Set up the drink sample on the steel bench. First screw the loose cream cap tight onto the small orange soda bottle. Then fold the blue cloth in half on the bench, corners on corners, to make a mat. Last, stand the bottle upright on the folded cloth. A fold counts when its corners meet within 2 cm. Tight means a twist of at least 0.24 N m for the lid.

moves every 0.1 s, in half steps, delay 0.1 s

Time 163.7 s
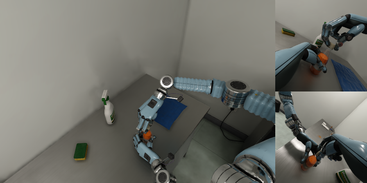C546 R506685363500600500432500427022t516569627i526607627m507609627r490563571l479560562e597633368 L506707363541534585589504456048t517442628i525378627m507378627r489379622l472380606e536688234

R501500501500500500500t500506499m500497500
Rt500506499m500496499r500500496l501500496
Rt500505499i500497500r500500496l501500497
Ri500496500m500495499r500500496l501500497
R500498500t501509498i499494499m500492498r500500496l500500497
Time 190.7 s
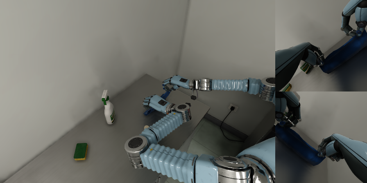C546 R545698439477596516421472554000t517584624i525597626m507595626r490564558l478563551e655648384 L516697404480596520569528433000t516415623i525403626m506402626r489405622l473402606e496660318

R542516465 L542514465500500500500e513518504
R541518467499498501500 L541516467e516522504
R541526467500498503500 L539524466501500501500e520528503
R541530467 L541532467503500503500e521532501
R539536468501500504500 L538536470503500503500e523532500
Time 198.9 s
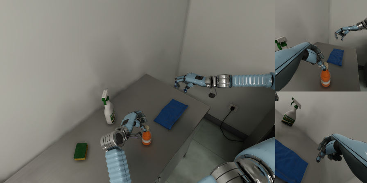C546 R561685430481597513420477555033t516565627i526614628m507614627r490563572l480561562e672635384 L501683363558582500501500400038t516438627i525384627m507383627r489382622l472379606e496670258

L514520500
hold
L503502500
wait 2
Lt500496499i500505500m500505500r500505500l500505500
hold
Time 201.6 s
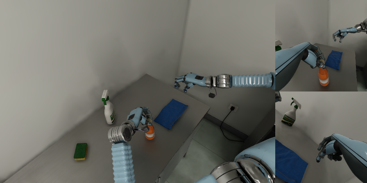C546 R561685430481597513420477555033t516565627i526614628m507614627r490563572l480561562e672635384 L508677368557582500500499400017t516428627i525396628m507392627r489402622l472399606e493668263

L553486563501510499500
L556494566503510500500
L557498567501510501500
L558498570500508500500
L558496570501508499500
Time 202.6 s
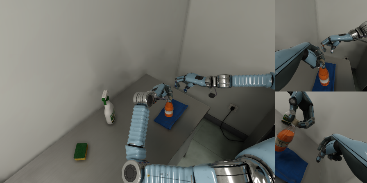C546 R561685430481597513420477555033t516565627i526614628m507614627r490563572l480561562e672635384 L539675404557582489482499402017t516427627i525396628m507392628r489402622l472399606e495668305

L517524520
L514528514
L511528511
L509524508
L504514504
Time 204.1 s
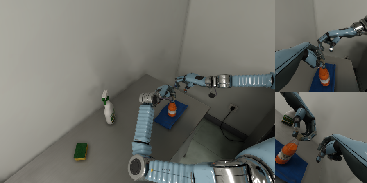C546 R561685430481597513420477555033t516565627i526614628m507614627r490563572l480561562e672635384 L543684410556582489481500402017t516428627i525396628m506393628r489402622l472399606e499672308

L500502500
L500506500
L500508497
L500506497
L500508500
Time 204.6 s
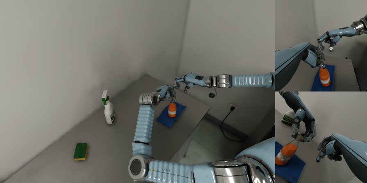C546 R561685430481597513420477555033t516565627i526614628m507614627r490563572l480561562e672635384 L543685410556582490481500402017t517427627i525396628m506393628r489402622l472399606e499673307

L500508500
L500498500
hold
L501500499
hold
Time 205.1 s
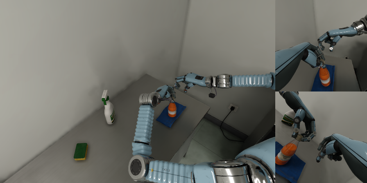C546 R561685430481597513420477555033t516565627i526614628m507614627r490563572l480561562e672635384 L543685410556582489481500402016t517427627i525396628m506393628r489402622l472399606e499673308

hold
hold
Lt501490497i499506499m500506499
Lt500497500i500502500m500502500
Lt500501500i500499500m500499500r500499500l500499500
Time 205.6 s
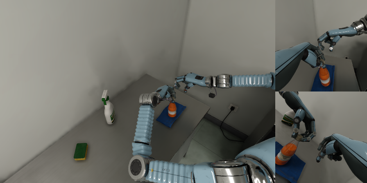C546 R561685430481597513420477555033t516565627i526614628m507614627r490563572l480561562e672635384 L543685410556582489481500402017t517428627i525396628m506393628r489402622l472399606e499673307

Lt500504500i500497500m500497500r500496500l500496500
Lt500504501i500494500m500495500r500493500l500493500
Lt500513499i500482499m500483499r500484501l500482500
Li500484499m500486499r500486501l500484499
Lt499508499i499490499m500493499r500486500l501487499
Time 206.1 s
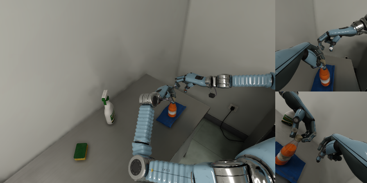C546 R561685430481597513420477555033t516565627i526614628m507614627r490563572l480561562e672635384 L543685410556582489481500402038t517437628i525383628m506381628r489391623l472387607e499673307

Lt499503501i499499500r500490499l501492500
Li500501500
Lt500499498l500497500
hold
hold
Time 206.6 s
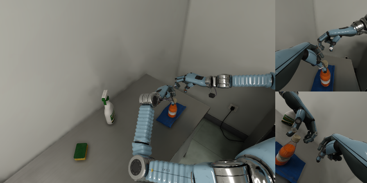C546 R561685430481597513420477555033t516565627i526614628m507614627r490563572l480561562e672635384 L543685410556582489482500402048t516443628i525379627m506378627r489378622l473375606e499673308

hold
hold
hold
hold
hold
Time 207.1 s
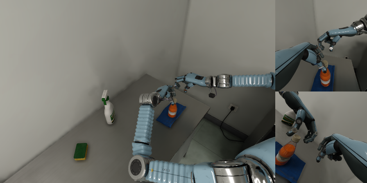C546 R561685430481597513420477555033t516565627i526614628m507614627r490563572l480561562e672635384 L543685410556582489481500402048t516443628i525379627m506378627r489378622l473375606e499673308

L499496499
L489482500
L477468503
L470456505
L465450505
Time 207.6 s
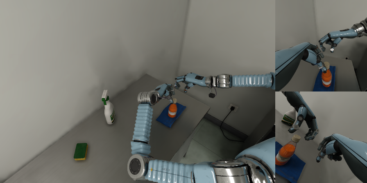C546 R561685430481597513420477555033t516565627i526614628m507614627r490563572l480561562e672635384 L539681410556582489482500402048t516443628i525379627m506378627r489378622l473375606e497669309

L459444499
L455442495
L452442492
L453444491
L463458492
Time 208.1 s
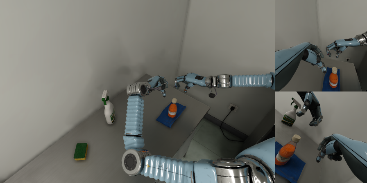C546 R561685430481597513420477555033t516565627i526614628m507614627r490563572l480561562e672635384 L527665409556582490482500402048t516443628i525379627m506378627r489378622l473375606e492660310

L477472495
L490488496
hold
L500500500
hold
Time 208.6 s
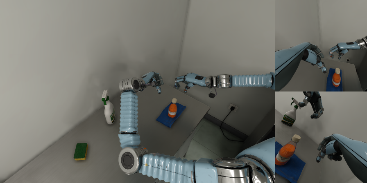C546 R561685430481597513420477555033t516565627i526614628m507614627r490563572l480561562e672635384 L523660408556582489481500402048t516443628i525379627m506378627r489378622l473375606e491658310

hold
hold
hold
hold
hold
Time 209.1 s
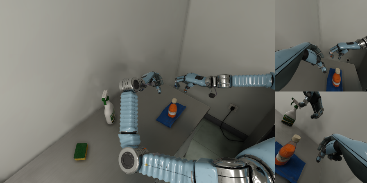C546 R561685430481597513420477555033t516565627i526614628m507614627r490563572l480561562e672635384 L523660408556582489481500402048t516443628i525379627m506378627r489378622l473375606e491658310

hold
hold
hold
hold
hold
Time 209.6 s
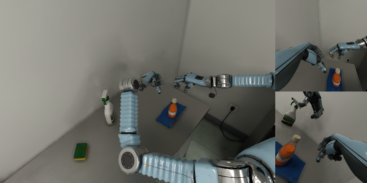C546 R561685430481597513420477555033t516565627i526614628m507614627r490563572l480561562e672635384 L523660408556582489481500402048t516443628i525379627m506378627r489378622l473375606e491658310

done
